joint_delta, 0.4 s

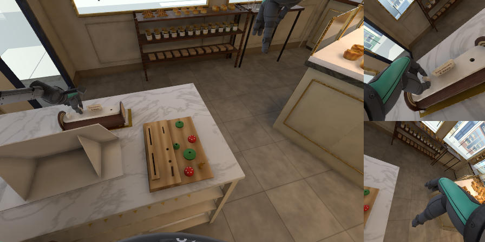R joints 94 38 -72 86 -116 85 -135, 588 -154 441, 0 0 -100, 100 0 0, 96, tips 15 -12 123, 21 106 124, 4 106 125, -13 107 122, -28 104 102. L joints 81 58 -116 56 79 -23 37, 576 541 100, 4 3 -100, -93 -37 -5, 4, tips 16 -33 124, 16 -60 125, 7 -45 63, -10 -43 56, -22 -41 51. Torso joints 427. Base. Camera 81 9 626, 67 8 -74, 12 -99 0

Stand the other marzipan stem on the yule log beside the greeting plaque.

L492494501491503506499496t502488497i501511497m500500500r500500500l500500500 B500500500
